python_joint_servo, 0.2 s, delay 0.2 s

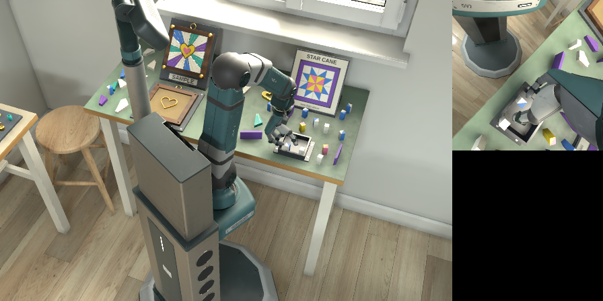R joints -10 4 133 43 -109, 385 22 817, 29 -53 -80, -40 69 -60, 22, tips 16 13 125, 18 60 109, 6 40 64. Torso joints 468. Base. Camera -520 -737 2108, 42 51 -75, 76 -64 0
arm.servo_j([-0.181, 0.071, 2.327, 0.752, -1.904])
arm.gripper.move(0.022)
arm.move_thumb(0.016, 0.013, 0.125)
arm.move_index(0.018, 0.060, 0.109)
arm.move_middle(0.006, 0.040, 0.064)
torso.move(0.468)
base.move(0.000, 0.000, 0.000)

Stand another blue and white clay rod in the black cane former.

arm.servo_j([-0.184, 0.049, 2.321, 0.780, -1.901])
arm.gripper.move(0.027)
arm.move_thumb(0.015, 0.008, 0.124)
arm.move_middle(0.005, 0.041, 0.065)
